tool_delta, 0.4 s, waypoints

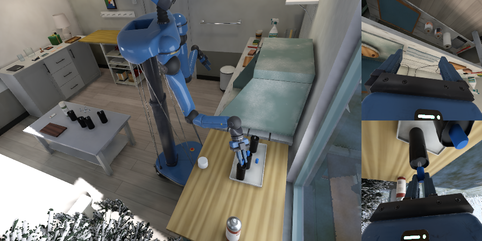R 237 958 695, 15 83 -54, 96 0 27, 17. L 167 943 1819, 56 82 -6, 11 0 99, 94. Base. Camera 1993, -8 66 75, 99 12 0

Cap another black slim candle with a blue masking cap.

R512500519500500500492 L500500500 B500500500
